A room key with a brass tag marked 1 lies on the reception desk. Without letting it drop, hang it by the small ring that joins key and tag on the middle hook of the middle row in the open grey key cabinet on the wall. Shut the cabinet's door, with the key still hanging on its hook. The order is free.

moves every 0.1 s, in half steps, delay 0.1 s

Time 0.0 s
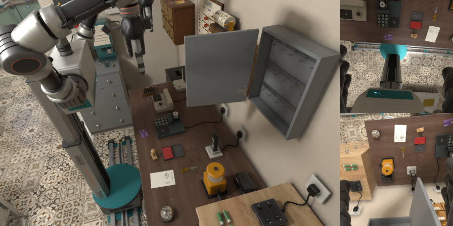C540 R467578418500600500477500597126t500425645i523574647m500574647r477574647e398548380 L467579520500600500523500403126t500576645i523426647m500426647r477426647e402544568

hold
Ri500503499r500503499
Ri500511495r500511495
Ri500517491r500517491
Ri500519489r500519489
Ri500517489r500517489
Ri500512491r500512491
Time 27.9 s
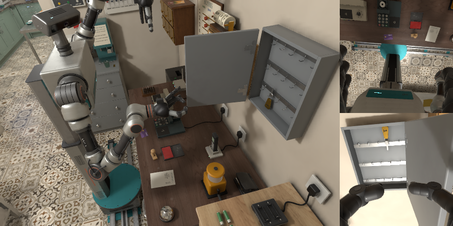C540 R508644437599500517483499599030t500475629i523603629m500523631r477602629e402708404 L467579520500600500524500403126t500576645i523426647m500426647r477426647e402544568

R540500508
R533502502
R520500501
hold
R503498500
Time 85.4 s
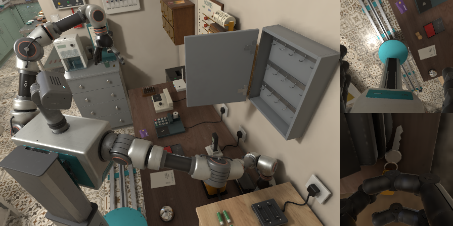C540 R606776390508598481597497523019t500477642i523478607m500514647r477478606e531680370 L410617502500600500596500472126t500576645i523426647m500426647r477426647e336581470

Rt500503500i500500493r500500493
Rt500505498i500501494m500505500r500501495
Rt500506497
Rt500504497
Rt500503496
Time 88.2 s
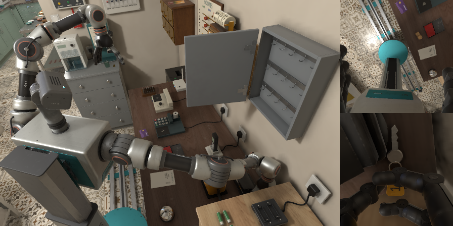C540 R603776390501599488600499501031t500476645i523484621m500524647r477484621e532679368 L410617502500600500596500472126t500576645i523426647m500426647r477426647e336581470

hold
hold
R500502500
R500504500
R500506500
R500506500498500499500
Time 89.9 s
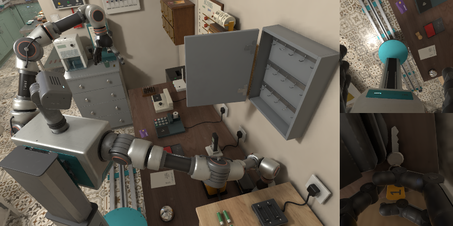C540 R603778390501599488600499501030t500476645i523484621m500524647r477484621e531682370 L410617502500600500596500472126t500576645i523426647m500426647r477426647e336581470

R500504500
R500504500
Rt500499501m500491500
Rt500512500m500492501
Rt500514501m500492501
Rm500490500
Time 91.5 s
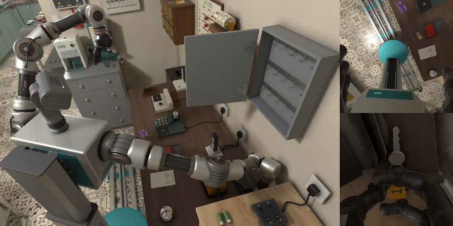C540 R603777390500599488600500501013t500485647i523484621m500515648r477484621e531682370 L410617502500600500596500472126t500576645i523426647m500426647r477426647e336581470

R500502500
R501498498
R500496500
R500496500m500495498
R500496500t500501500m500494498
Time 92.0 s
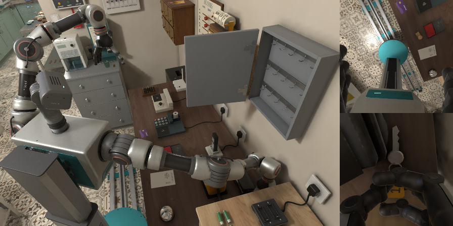C540 R603777390500599488600500501005t500488646i523484621m500511647r477484621e531680369 L410617502500600500596500472126t500576645i523426647m500426647r477426647e336581470

R500494500t500502500m500492498
Rm500491498
hold
hold
hold
Rt500511493m500498497
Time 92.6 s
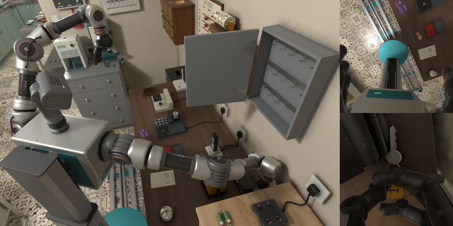C540 R604776390500599488600500501004t500486648i523484621m500508648r477484621e532679369 L410617502500600500596500472126t500576645i523426647m500426647r477426647e336581470

Rt500515490m500500497
Rt500516489m500500497
Rt500517487m500494496
Rt500504497m500494497
Rt500496503m500495499
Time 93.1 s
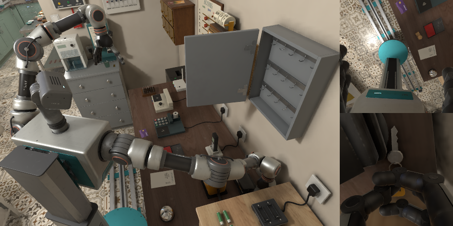C540 R604776390500599488600500501000t500500638i523484621m500511646r477484621e532679369 L410617502500600500596500472126t500576645i523426647m500426647r477426647e336581470

Rt500493506
hold
Rm500496499
Rt500498502
Rt500499501
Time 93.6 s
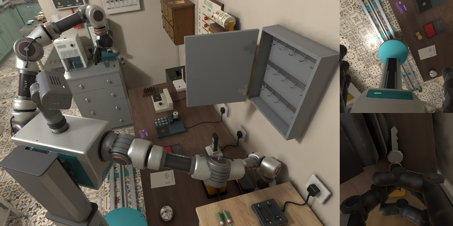C540 R604776390500599488600500501000t500492644i523484621m500508646r477484621e532679369 L410617502500600500596500472126t500576645i523426647m500426647r477426647e336581470

hold
R500498500
R500488500
R500474500
R500460500
R500452503
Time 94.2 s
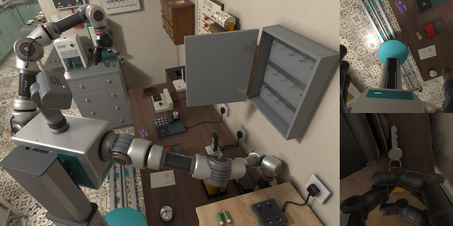C540 R604771390501599488600500501000t500492644i523484621m500508646r477484621e532674367 L410617502500600500596500472126t500576645i523426647m500426647r477426647e336581470

R500454513501496498500
R498464527501492498500
R500480540501488498500
R501492548503486497500
R498500551504486495500
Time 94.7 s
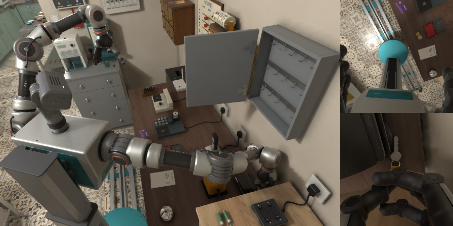C540 R604763396503599489600498508000t500492644i523484621m500508646r477484621e533668366 L410617502500600500596500472126t500576645i523426647m500426647r477426647e336581470

R498502551502486494500
R500500552501486496500
R500500550503486497500
R499502541503488497500
R499500528503490497500
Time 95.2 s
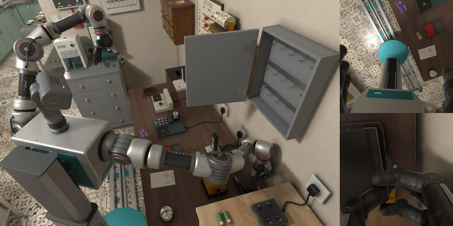C540 R603763411508599492597494522000t500492644i523484621m500508646r477484621e533674369 L410617502500600500596500472126t500576645i523426647m500426647r477426647e336581470

R500500516
hold
hold
hold
R501504498
R500508500
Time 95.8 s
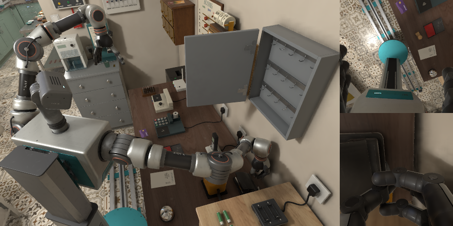C540 R603763413509599493597493524000t500492644i523484621m500508646r477484621e533675370 L410617502500600500596500472126t500576645i523426647m500426647r477426647e336581470

R500510503
R502512501
R502512501
R500512503
R499510502
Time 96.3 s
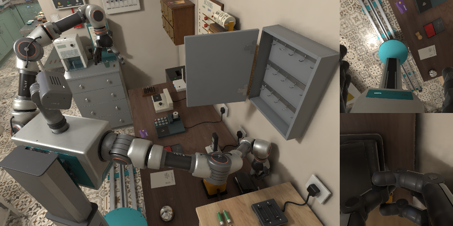C540 R603766414509599493597493524000t500492644i523484621m500508646r477484621e532678371 L410617502500600500596500472126t500576645i523426647m500426647r477426647e336581470

R500512500
R500512500
R500512503
R500510503
R497508500
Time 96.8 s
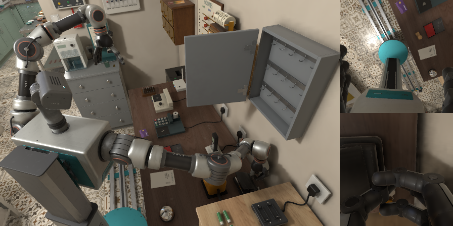C540 R603769414509599493597493524000t500492644i523484621m500508646r477484621e532681372 L410617502500600500596500472126t500576645i523426647m500426647r477426647e336581470

R493506499
R490504499
R488502498
R490500497
R490500497
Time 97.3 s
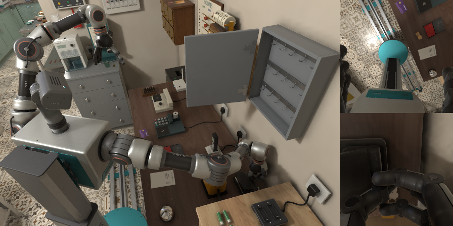C540 R601770414509599493597493524000t500492644i523484621m500508646r477484621e532678370 L410617502500600500596500472126t500576645i523426647m500426647r477426647e336581470

R490502497
R488502498
R487502497t500498501
R487502497t500496502
R487502497t500494503
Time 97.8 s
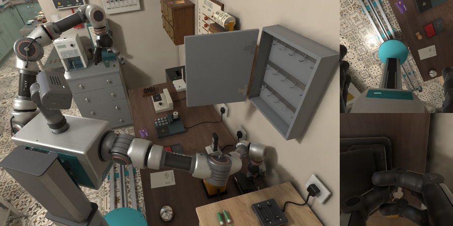C540 R599770413510599493597492524000t500494643i523484621m500509646r477484621e532675368 L410617502500600500596500472126t500576645i523426647m500426647r477426647e336581470

R484502497t500491503
R486504498t500490504
R487504497t500488504
Rt500488504
Rt500487504
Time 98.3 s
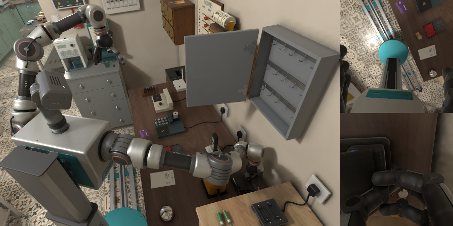C540 R596770412510599493597492524000t500493644i523484621m500508646r477484621e533672367 L410617502500600500596500472126t500576645i523426647m500426647r477426647e336581470

hold
Rt500490504
R496506499t500492503m500499500
R491506498t500495503
R484506497t500497502
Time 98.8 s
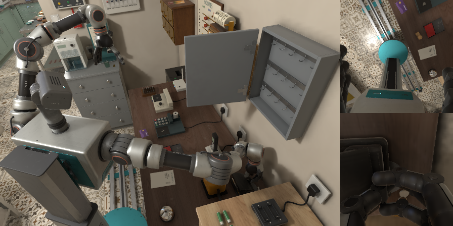C540 R596770412510599493597492524000t500490645i523484621m500507646r477484621e533672367 L410617502500600500596500472126t500576645i523426647m500426647r477426647e336581470

R487506497t500498501
Rt500497501
R505502497
R519498493
R531494482499502502500t500496501
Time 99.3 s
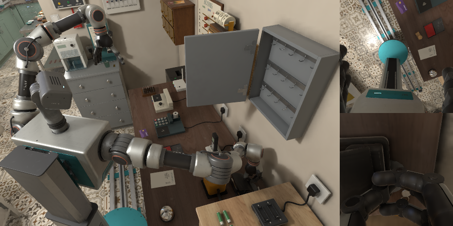C540 R596770411509599493597493524000t500490645i523484621m500507646r477484621e533671367 L410617502500600500596500472126t500576645i523426647m500426647r477426647e336581470

R536492473499506502500t500500499
R529496459499508502500t500502499
R521500447499510502500
R513506445496512502500
R510510448496514502500
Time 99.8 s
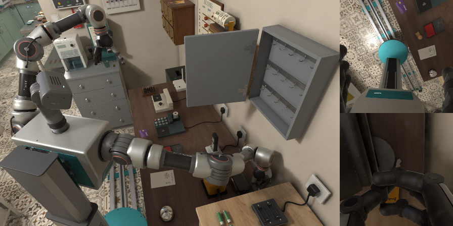C540 R603769400506599491599495516000t500491644i523484621m500507646r477484621e532673367 L410617502500600500596500472126t500576645i523426647m500426647r477426647e336581470

R506514453497514503500
R502518460497512503500
R499518470497510503500
R497514482497508503500
R498506490
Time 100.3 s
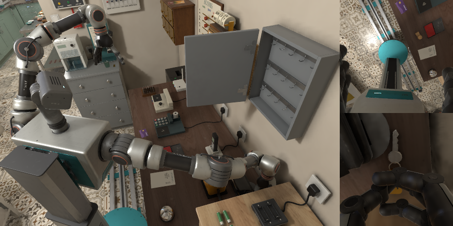C540 R604773390502599488600498505000t500491644i523484621m500507646r477484621e532676367 L410617502500600500596500472126t500576645i523426647m500426647r477426647e336581470

hold
hold
hold
Rt500483500m500509500
hold
Rm500509500
